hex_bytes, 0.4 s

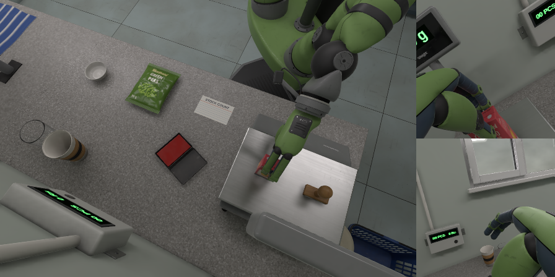R -178 350 599, 11 60 -79, -83 -39 -41, 118, tips 15 -28 141, 23 110 144, 6 110 144. L 126 525 116, -16 93 -33, 40 37 84, 28, tips 15 -15 147, 23 -57 144, 6 -58 144. Camera 714, -5 94 33, 100 5 0

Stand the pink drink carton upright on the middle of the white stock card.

8008008008008008000008008008008008008008008008008F47FE6298198588F4E6A80080080080080080080180C7FF
